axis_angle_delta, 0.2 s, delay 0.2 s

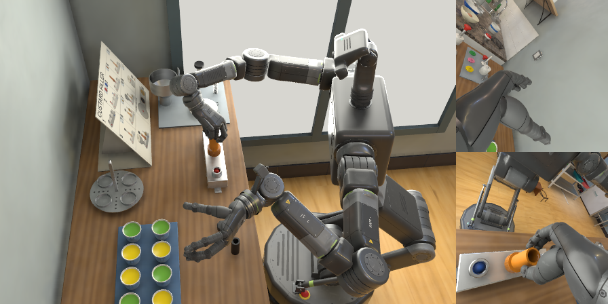R 487 -5 125, 0 0 -100, -93 37 0, 30, tips 15 22 125, 24 68 126, 6 67 126, -10 40 66, -22 40 60. L 476 559 400, 98 19 2, 19 -98 3, 96, tips 15 12 123, 21 -106 124, 4 -106 125, -13 -107 122, -28 -104 102. Base. Camera 342 1149 1302, 6 -68 -73, -100 -10 1

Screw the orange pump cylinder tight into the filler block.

right position: 0.1 0.0 -0.1; rotation: 0.00 0.00 -1.00 46.0; gripper: 1.1; thumb: 0.3 3.2 -1.1; index: -0.2 -1.5 -0.5; middle: 0.0 -1.4 -0.7; ring: 0.0 0.0 -0.5; little: 0.0 0.0 -0.3
left position: 0.1 0.0 0.0; rotation: 0.32 -0.95 0.03 0.1; thumb: 0.0 0.0 0.0
base: 0.0 0.0 0.0
